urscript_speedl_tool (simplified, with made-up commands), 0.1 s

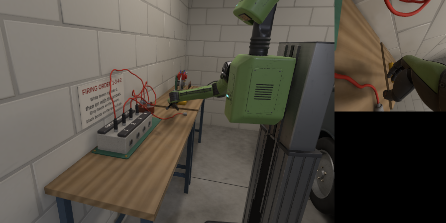R 77 451 1444, 43 74 51, -52 -26 82, 34, tips 15 23 124, 23 71 125, 6 72 125, -10 40 66. Base. Camera 516, 1 32 95, 100 -3 0

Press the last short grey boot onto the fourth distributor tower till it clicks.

speedl(in_tool([-0.070, 0.000, 0.042, 0.44, -0.04, 0.49]), a=5)
rq_move(166)
set_thumb([0.000, 0.000, 0.000])
set_index([0.000, 0.000, 0.000])
set_middle([0.000, 0.000, 0.000])
set_ring([0.000, 0.000, 0.000])
set_base([0.000, 0.000, 0.00])
